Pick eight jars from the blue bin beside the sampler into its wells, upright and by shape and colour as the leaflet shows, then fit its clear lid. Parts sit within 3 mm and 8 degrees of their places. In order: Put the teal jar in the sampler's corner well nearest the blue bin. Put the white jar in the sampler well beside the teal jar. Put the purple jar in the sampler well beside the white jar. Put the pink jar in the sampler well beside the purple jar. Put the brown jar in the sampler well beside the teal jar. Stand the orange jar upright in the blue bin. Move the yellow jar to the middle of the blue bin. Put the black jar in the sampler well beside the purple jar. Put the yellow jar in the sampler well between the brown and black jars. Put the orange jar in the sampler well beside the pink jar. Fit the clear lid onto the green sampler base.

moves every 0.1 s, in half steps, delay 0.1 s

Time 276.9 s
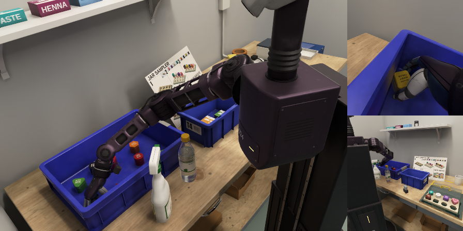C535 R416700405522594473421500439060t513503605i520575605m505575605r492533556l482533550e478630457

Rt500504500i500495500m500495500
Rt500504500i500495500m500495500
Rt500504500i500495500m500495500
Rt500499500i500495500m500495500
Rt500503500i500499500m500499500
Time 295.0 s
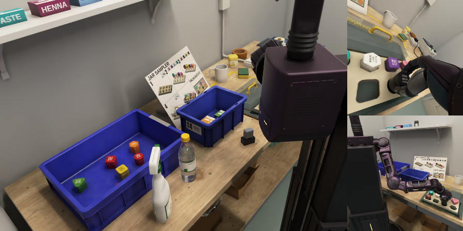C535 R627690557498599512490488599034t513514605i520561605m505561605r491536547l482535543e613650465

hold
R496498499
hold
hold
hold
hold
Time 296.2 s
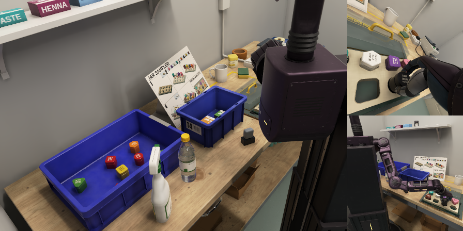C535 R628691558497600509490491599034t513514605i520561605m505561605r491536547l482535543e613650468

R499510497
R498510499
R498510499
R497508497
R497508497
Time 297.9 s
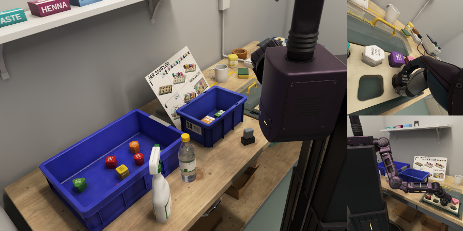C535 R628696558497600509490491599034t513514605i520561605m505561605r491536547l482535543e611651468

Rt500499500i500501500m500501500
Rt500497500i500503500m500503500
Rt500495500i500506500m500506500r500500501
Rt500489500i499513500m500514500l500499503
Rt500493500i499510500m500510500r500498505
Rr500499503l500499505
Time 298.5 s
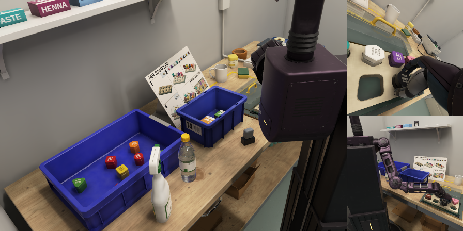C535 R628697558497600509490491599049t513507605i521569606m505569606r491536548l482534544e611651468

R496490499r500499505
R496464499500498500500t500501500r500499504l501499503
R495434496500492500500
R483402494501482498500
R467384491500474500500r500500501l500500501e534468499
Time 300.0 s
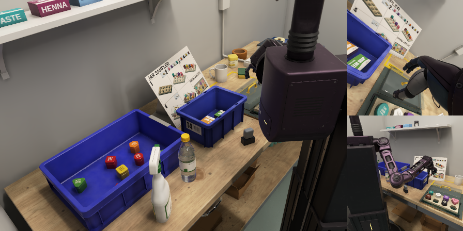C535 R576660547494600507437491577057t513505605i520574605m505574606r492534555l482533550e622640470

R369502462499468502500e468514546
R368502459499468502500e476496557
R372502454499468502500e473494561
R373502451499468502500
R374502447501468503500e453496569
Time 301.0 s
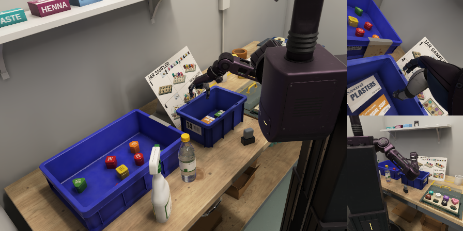C535 R510662521490599502405490529057t513505605i520574605m505574606r492534555l482533550e599640501

R383504429499468502500
R387504424499468502500
R392504421499468502500
R394504420501468503500e389504509
R395504416501468503500e387512489
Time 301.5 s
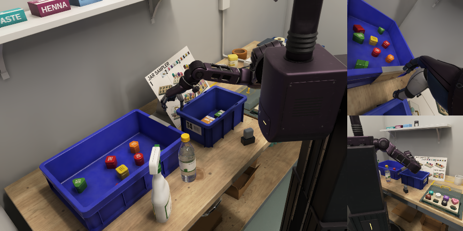C535 R480664501490599499401490500057t513505605i520574605m505574606r492534555l482533550e571640512

R397504412499468502500e386518474
R399506406497468501500
R403508406497468503500
R404510404499468504500
R408518405499468502500
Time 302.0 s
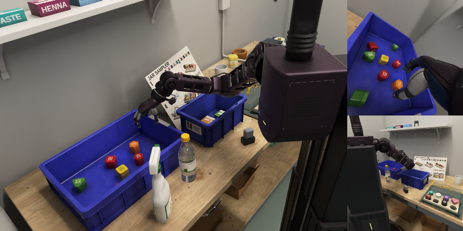C535 R453666478490599496405490471057t513505605i520574605m505574606r492534555l482533550e541643504

R409530406499468502500
R414546412499468504500
R428570425499468504500
R444588441499470502500
R469584466501478503500
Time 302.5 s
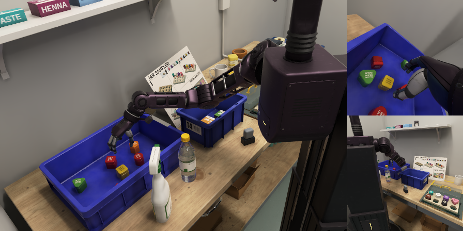C535 R430677455492599493418489444057t513505605i520574605m505574606r492534555l482533550e517643485

R489566483501486503500
R500536494
hold
hold
R501500498
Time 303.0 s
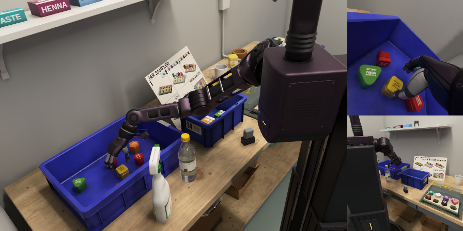C535 R426691451492599492425489435057t513505605i520574605m505574606r492534555l482533550e511643477

hold
hold
hold
hold
R505498497
hold
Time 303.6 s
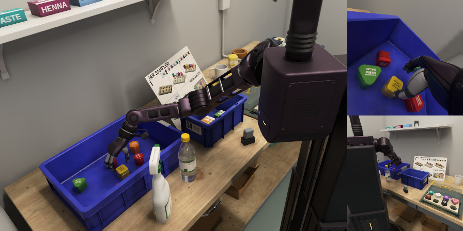C535 R426691451491599492425488435057t513505605i520574605m505574606r492534555l482533550e511643477

hold
hold
R504506501499498502500
R506514502
R506522502499498502500
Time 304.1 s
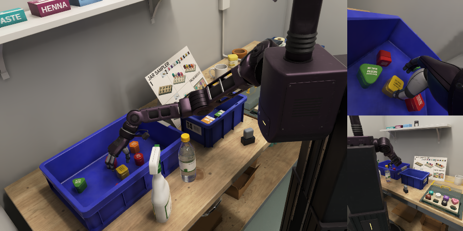C535 R426692451491599492425488435057t513505605i520574605m505574606r492534555l482533550e512643477

R504526501
R503526499
R503522499
R503514499
R501508498
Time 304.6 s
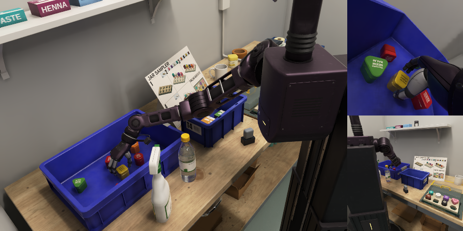C535 R427699452490599492426487434057t513505605i520574605m505574606r492534555l482533550e512644475

hold
hold
hold
R503498499t500504500i500496500m500495500
hold
Ri500496500m500495500
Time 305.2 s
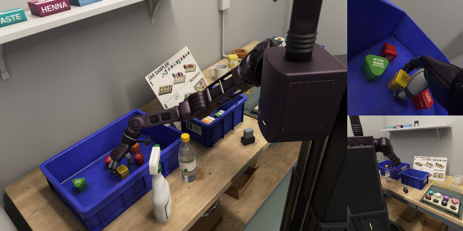C535 R427700452490599492426487434053t513506605i520572605m505572606r492534555l482533550e511644474

Rt500503500i500496500m500495500
Rt500503500i500495500m500495500
Rt499503500i500495500m500495500
Rt499504500i500495500m500494500
Rt500504500i500495500m500494500
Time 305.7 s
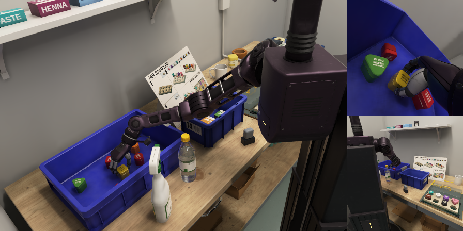C535 R427700452490599492426487434042t513511605i520565606m505564606r492534555l482533550e511644474

Rt500500499i500495500m500499500
Rt500499500i500497500
R503484499t500508499i500497499m500495498l500500499
R503454499500502500500t501516498i499495499m500492498r500500498l501500498
R506420502499508502500t502521496i499492498m500490497
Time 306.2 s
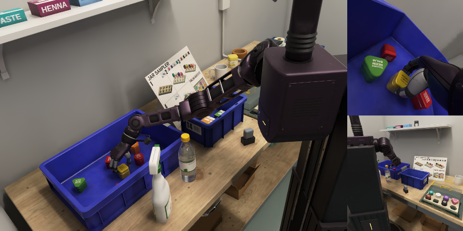C535 R427697452490599492425487435038t512511605i520562605m505561605r492534555l482533550e511644475

R513390506497514503500r500500498l501500498
R524376517496520505500t501520496i499491498m500489497r500500498l501500498
R538376532496522505500r500500498
R552394547496522507500r500500498l500500498
R565412562494522506500
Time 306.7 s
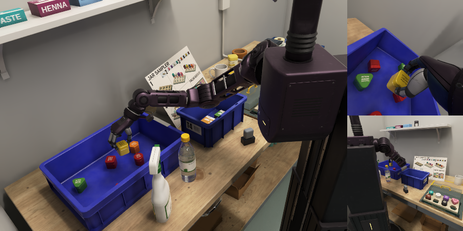C535 R433668457485598491417482448036t513513604i520561605m506561605r492534552l483533547e519643488

R578432575494520506500r500500498l500500498e581496567
R589452585495520509500
R594472589497522509500r500500498l500501498
R596488590497522508500
R597498588496520507500e628486541
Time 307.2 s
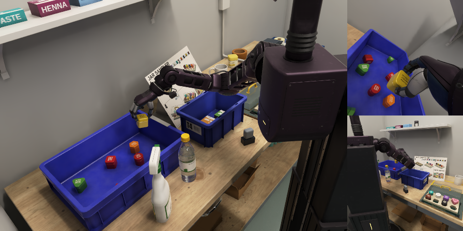C535 R454654479475596491410473466036t513513604i519561605m506561605r492534549l482533544e543641507

R599500587497520508500r500501499l500501499e634490522
R603500582497522508500e633494501
R606502578500522506500e628500482
R610504575501522504500
R611502571501522504500r500501499l500501500
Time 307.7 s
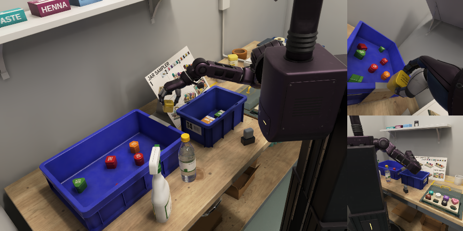C535 R481654502466594494407466484036t513513604i519561605m506561605r492534548l482534543e577640511

R616502569499524502500
R617502565500524500500
R619502559500522500500
R621504556501522498500e584486432
R621502554501522496500e562504422
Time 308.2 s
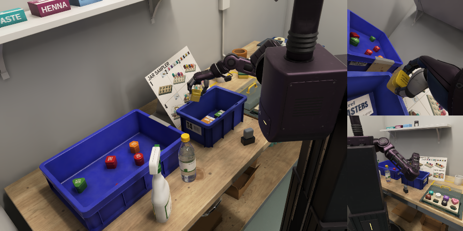C535 R511654519463593501407463503036t513513604i519561605m506561605r492535547l482535543e606638497

R624502551501524496500e545516418
R622504544499524496500e536512426
R624502540498522493500e531506434
R627502537499522491500e521504444
R628502535499522491500e525492451
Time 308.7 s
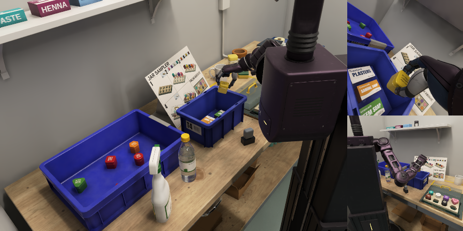C535 R545654532468594508408467522036t513513604i519561605m506561605r492535547l482535543e619640477

R627502530497522490500
R630502527497524490500
R631504525497524490500
R630506523495522490500
R628514522495522490500
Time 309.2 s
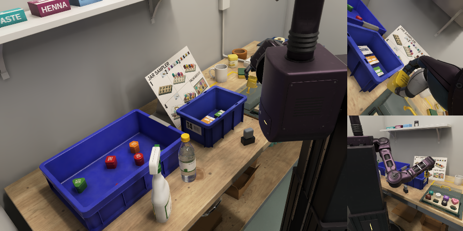C535 R579655540477597511413475542036t513513604i519561605m506561605r492535547l482535543e627634466

R622528520495522490500
R614548518495524490500
R604570516495524490500
R585594512496522492500
R559612507496522492500
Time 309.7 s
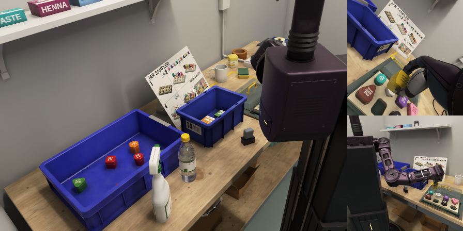C535 R610667546487599509421484559036t513513604i519561605m506561605r492535547l482535543e630631464

R535612503496520492500
R515590501497514495500
R503560497499508497500
R499526496
hold
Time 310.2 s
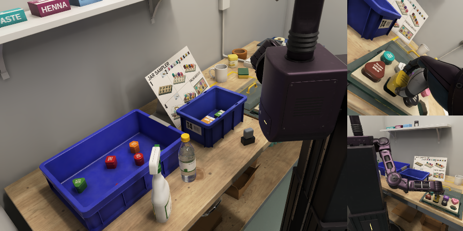C535 R616690547491599508429488569036t513513604i519561605m506561605r492535547l482535543e624639466

hold
hold
hold
hold
R499498497
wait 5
R494498498t500519496i500492498m499489496r499501500
hold
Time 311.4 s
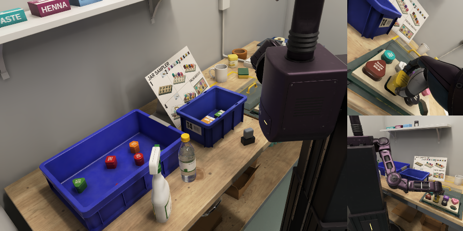C535 R616690547491599508429488569036t513513604i519561605m506561605r492535547l482535543e624639465

hold
hold
R495500496503500499500
R491500495504498493500
R491502495503498492500
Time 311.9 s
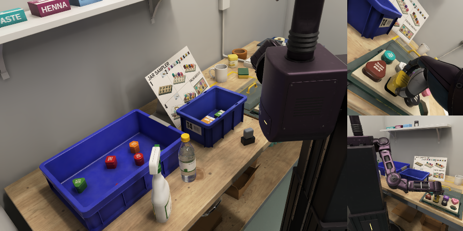C535 R616690547492599509429488569036t512512604i520561605m505561605r491536547l481535543e623639465

R495504496
R497508497
R499510497
R498510499
R498510499
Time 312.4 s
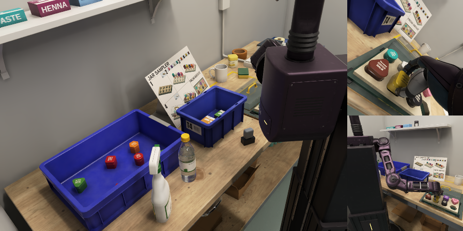C535 R615692547494599510428489568036t512512604i520561605m505560605r491536547l481535543e623640464

R497512497t503520497i500493499
R495514496
R496498499
R495494496
hold
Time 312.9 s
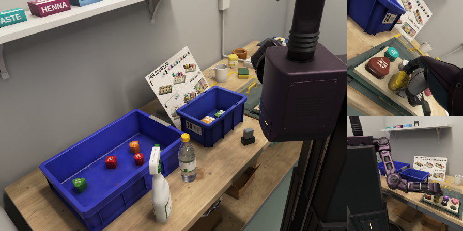C535 R616693547495599510428489568036t512511604i521560605m505560604r491536547l481535543e622641465

hold
hold
R496498499
R494496498
R495482496m500491498
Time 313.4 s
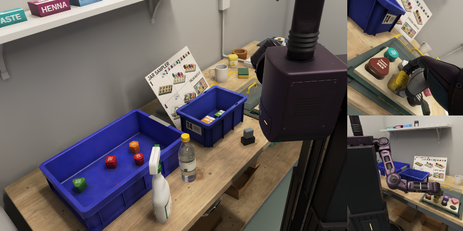C535 R616693547495599510428489568036t513511605i521560605m505560604r491536547l481535543e623641464

R495468496
R497474497501500498500
hold
hold
hold
hold
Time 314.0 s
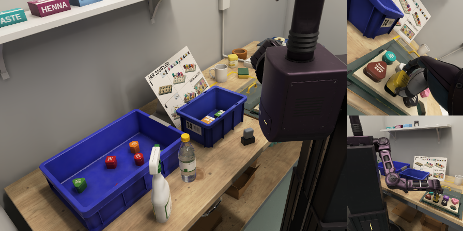C535 R615689546495599510428490568036t513512605i521561605m505560605r491536547l481535543e624639463

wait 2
R497500497501500496500
R497504497504502489500
R497508497504502482500
R497510497504500487500
R498510499
